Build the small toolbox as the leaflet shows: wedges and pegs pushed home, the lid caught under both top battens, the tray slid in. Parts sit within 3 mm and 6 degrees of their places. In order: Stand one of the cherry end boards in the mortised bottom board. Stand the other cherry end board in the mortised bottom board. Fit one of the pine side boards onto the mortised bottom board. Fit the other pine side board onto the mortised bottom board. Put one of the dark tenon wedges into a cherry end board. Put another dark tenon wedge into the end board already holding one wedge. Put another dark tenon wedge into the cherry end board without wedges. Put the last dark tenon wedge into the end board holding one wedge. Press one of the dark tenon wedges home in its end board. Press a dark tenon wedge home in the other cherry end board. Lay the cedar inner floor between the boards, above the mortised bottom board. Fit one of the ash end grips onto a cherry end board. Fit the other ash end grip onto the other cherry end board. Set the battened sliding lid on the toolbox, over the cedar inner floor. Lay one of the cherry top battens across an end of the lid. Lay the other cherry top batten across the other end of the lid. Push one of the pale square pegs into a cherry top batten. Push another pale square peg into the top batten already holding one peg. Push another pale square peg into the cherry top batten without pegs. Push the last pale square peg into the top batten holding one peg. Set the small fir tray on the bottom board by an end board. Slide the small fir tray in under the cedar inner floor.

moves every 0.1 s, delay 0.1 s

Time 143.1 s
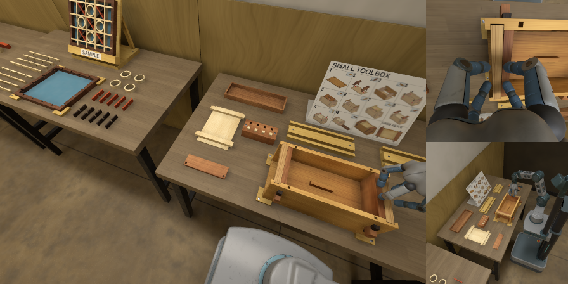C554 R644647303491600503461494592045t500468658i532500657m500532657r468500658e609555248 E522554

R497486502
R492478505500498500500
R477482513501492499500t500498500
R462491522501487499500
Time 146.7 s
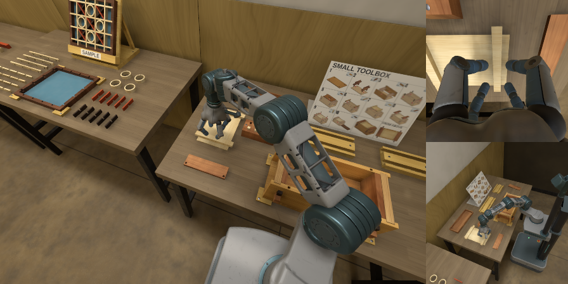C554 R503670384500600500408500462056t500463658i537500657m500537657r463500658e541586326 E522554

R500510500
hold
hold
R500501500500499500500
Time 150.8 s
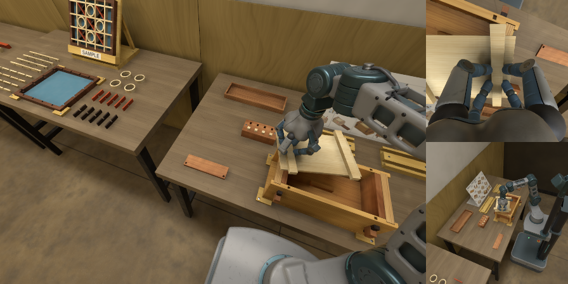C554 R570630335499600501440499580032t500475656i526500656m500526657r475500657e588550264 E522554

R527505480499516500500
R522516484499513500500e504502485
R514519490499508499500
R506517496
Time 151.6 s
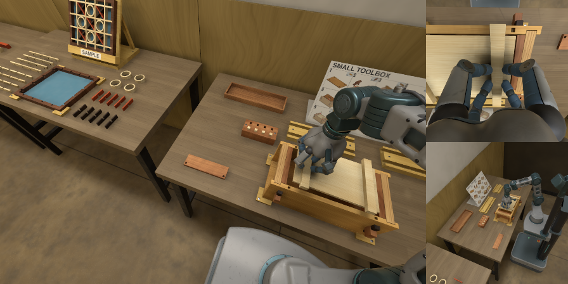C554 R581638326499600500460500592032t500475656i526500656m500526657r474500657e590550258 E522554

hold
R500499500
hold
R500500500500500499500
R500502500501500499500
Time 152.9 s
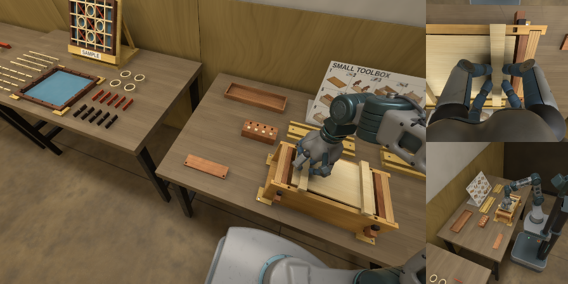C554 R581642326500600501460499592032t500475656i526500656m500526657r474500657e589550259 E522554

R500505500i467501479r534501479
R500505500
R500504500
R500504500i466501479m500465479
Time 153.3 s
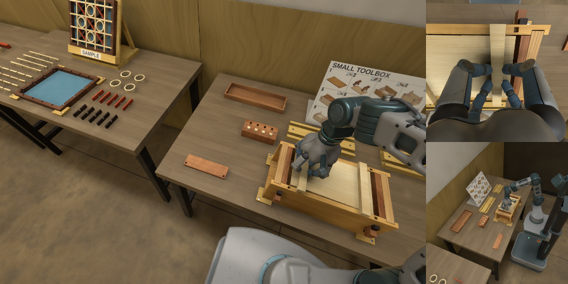C554 R581645326500600501460499592032t500475656i526500656m500526657r475500657e589551260 E522554

R500505500t500522489
R500505500
R500503500
R500499500500500500500
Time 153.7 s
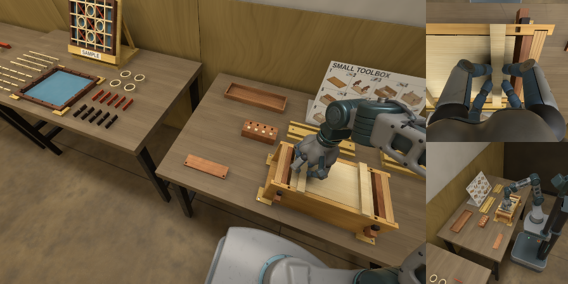C554 R581646327501600501460500592031t500475656i526500656m500526657r475500657e589551261 E522554

hold
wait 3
R500500500
Rt500517492i472501484m500471484r528501484
Rt500507497i489500495m500488495r511500495
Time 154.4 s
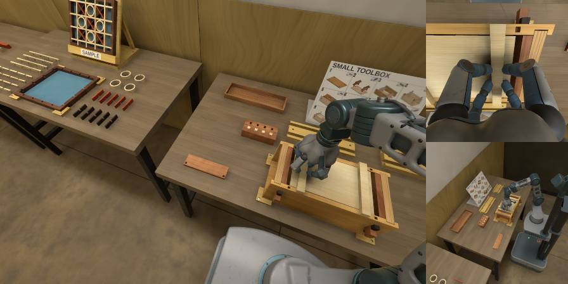C554 R581646326501600501460500592032t500475656i526500656m500526657r475500657e589551261 E522554

R500499500501500501500t500499500i501500500m500501500r499500500
Rt500497500i503500500m500503500r497500500
Rt500495500i504500500m500504500r495500500
Rt500491500i508500500m500508500r492500500
Rt500491500i509500500m500508500r491500500
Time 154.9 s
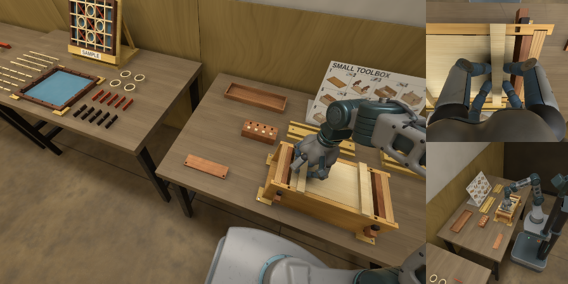C554 R581646327500600502460499592041t500470657i531500657m500530657r470500657e589551260 E522554

Rt500494500i505500500m500506500r494500500
Rt500499500m500502500r498500500
Ri499500500
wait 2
R500488500t500500501
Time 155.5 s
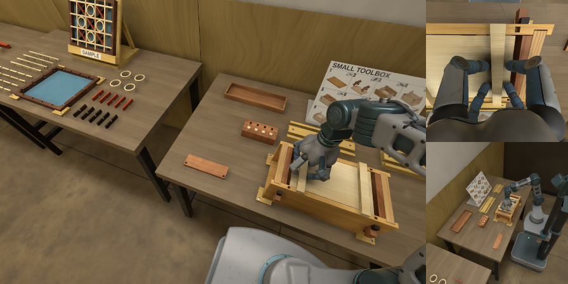C554 R581646326500600502460499592053t500464657i536500657m500537657r464500657e589551260 E522554

R499474500500500501500t500492501i507500501m500507501r493500501
R492463502501503501500t500480500i519500500m500519500r481500500
R484461504500508501500t500476500i524500500m500524500r476500500
R475476506500513500500i519500500r481500500
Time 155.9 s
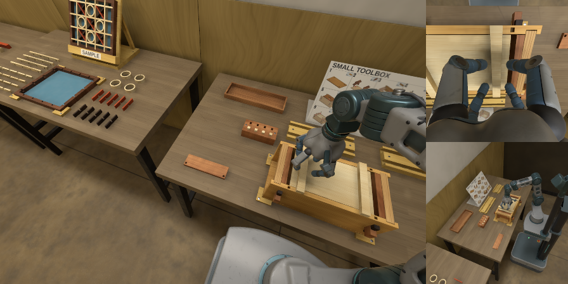C554 R579634327499600503463497593076t500451658i547500657m500547658r453500658e590549257 E522554

R468495508499517500500
R463509509499518500500
R463515510500518501500
R463517509500519501500
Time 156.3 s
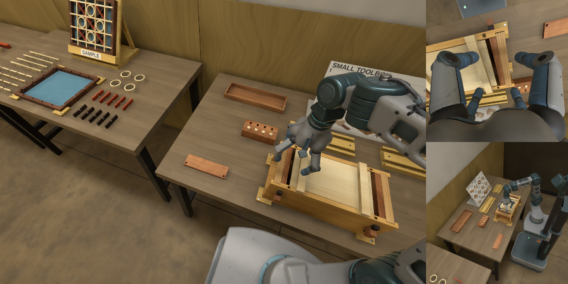C554 R565633330500600502487498599103t500439657i561500657m500561657r439500658e586550263 E522554

R463517509500519501500
R463517509500518500500
R464517509500518500500
R464517509500519501500e482511519
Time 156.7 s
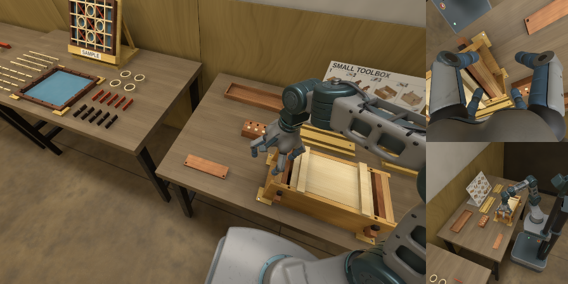C554 R547641335500600501519499598103t500439657i561500657m500561657r439500658e579552273 E522554

R464517509500519501500
R464516508500518501500
R464516509501518501500
R464517509501519501500
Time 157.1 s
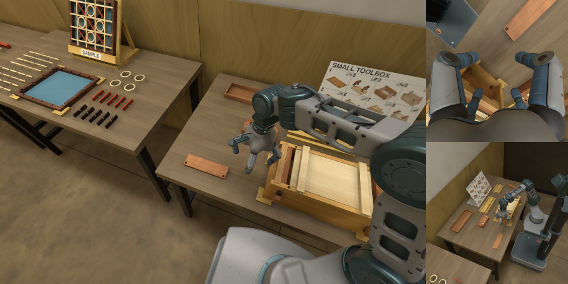C554 R534647338500600501542499591103t500439657i561500657m500561657r439500658e570557282 E522554

R464517509500519500500
R464517509500518500500
R464516509500518501500
R464516508500519501500
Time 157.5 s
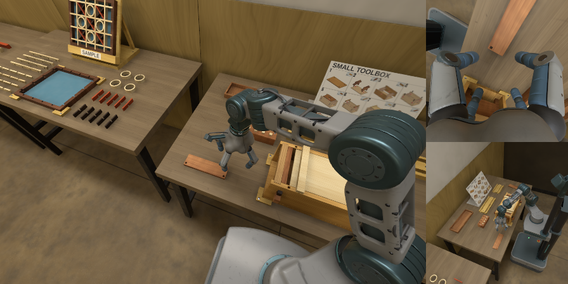C554 R518655342501600501566499575103t500439657i561500657m500561657r439500658e560563291 E522554

R464516509500519501500e476520517
R463517509501518500500e474521515
R465518508501518500500e473518517
R470525508500515501500e477518517
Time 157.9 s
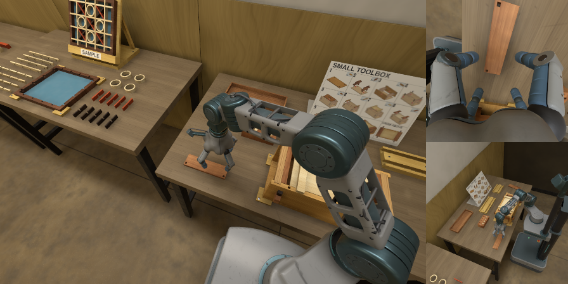C554 R500663346501600501586499551103t500439657i561500657m500561657r439500658e548571299 E522554

R477532506500512501500e480520514
R488529503501507501500
R495522501
R500511500
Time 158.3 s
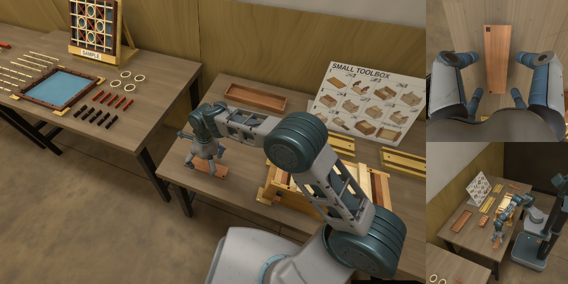C554 R494676348500600501591499541103t500439657i561500657m500561657r439500658e542579304 E522554

R501503500500500500500
R500500500
hold
R500501500
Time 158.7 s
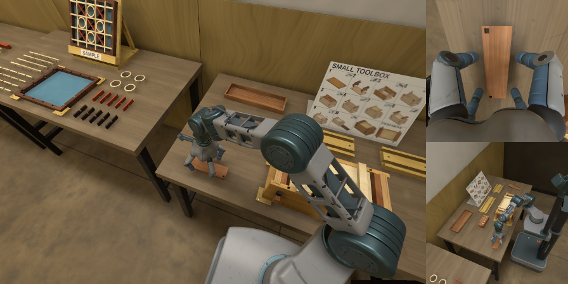C554 R494676348501600501591499540103t500439657i561500657m500561657r439500658e542580304 E522554

R501507499
R501514499t500506500i494500500m500494500r506500500
R501516500t500512500i488500500m500488500r512500500
R501514500t500512500i488500500m500488500r512500500
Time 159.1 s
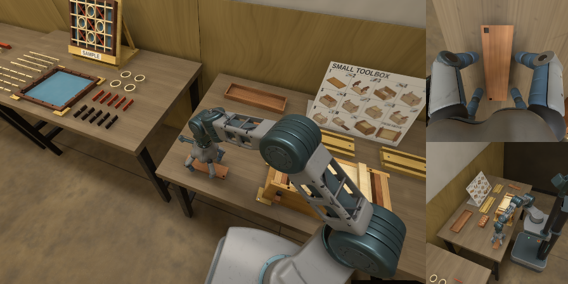C554 R494680348501600501591499541098t500442657i559500657m500559657r441500658e541581305 E522554

R501508500t500503500i495500500m500495500r505500500
Rt500511497i482500496m500482496r518500496
Rt500522494i466500490m500466490r534500490
R500502500t500528491i457500484m500458484r543500484
Rt500525493i460500486m500461486r540500486
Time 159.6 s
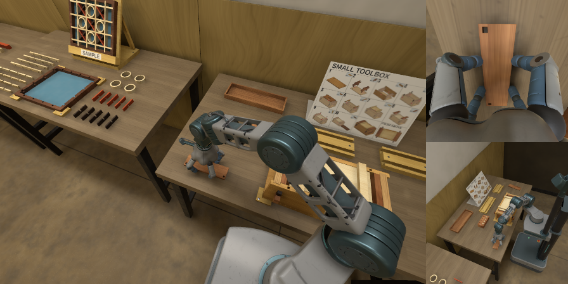C554 R494683348501600501591499541080t500451656i550500657m500549657r450500657e540582305 E522554

Rt500523494i463500488m500464488r537500488
R501499501t500521495i466500490m500467490r533500490
R502488501500499500500t500520495i468500490m500469490r532500490
R506475503500496500500t500519496i469500491m500470491r531500491
R517471508501490500500r530500491
R529475514500485500500t500518496
